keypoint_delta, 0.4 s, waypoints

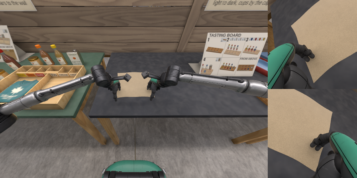R 100 417 357, -18 98 -11, 1 11 99, 76, tips 15 1 124, 23 92 126, 6 92 125, -10 40 66, -21 39 60. L -102 416 351, 5 99 -11, -1 -11 -99, 76, tips 15 -1 124, 23 -92 126, 6 -92 125, -10 -41 66, -22 -39 59. Base. Head 0 38. Camera 449, 0 73 68, 100 0 0

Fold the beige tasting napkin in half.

R501500519498501504499499504t500501500i500499500m500500500r500500500l500500500 L500500520501502508500498499t500499500i500501500m500500500r500500499l501499499 B481501500
